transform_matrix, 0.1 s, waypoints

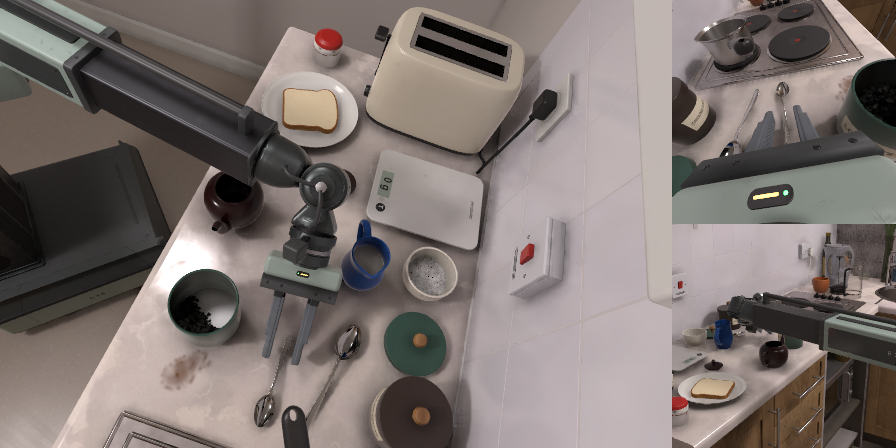R 374 -781 33, -52 -63 -58, -77 64 -1, 33. Camera 293 -872 703, 34 33 -88, 87 -46 17
matrix: -0.372 -0.771 -0.517 0.374 -0.442 0.637 -0.632 -0.781 0.816 -0.007 -0.578 0.033; gripper: 0.033

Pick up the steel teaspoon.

matrix: -0.409 -0.749 -0.521 0.372 -0.451 0.662 -0.598 -0.783 0.793 -0.009 -0.609 0.024
